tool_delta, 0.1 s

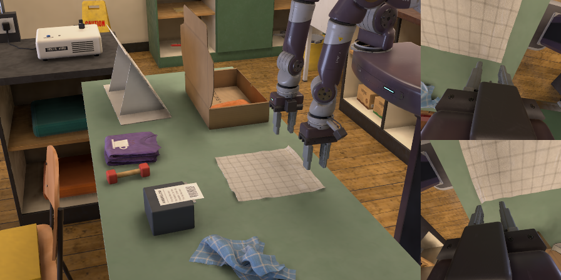R 227 732 1465, -4 100 0, -97 -4 -26, 38. L 288 730 1243, -2 100 -2, 97 3 26, 38. Base. Camera 815, 0 47 89, 100 1 0

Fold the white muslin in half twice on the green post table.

R500474522500500500500 L500526522500500500500 B500500500
